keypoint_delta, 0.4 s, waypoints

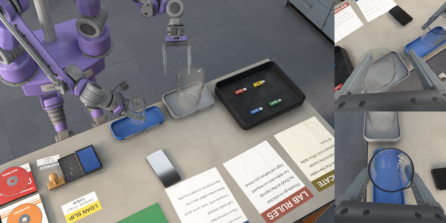R -81 1210 881, 66 71 24, 34 0 -94, 69. L 65 1100 990, 6 71 -71, -100 8 0, 80. Camera 1302, 2 81 59, 100 -2 0

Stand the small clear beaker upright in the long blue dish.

R500506500501499495497500506 L500500500500499500500499500
